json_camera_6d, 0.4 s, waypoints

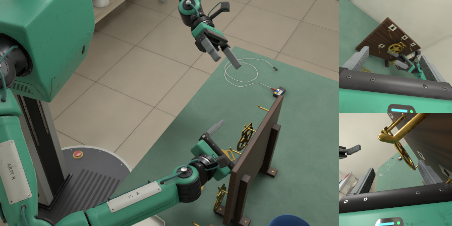R 175 70 1175, 64 -51 58, 66 74 -8, 94. L 164 -150 1221, 46 77 -44, -60 -9 -80, 110. Camera 1064, 0 -70 -72
{"right": {"position": [0.175, 0.070, 1.175], "rotation": [0.387, -0.433, -0.814, 0.663, 0.744, -0.081], "gripper": 0.094}, "left": {"position": [0.164, -0.150, 1.221], "rotation": [0.654, -0.629, -0.419, -0.598, -0.090, -0.797], "gripper": 0.110}}

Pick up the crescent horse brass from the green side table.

{"right": {"position": [0.156, 0.085, 1.157], "rotation": [0.386, -0.434, -0.814, 0.664, 0.743, -0.082], "gripper": 0.094}, "left": {"position": [0.164, -0.150, 1.221], "rotation": [0.654, -0.630, -0.420, -0.598, -0.090, -0.796], "gripper": 0.110}}
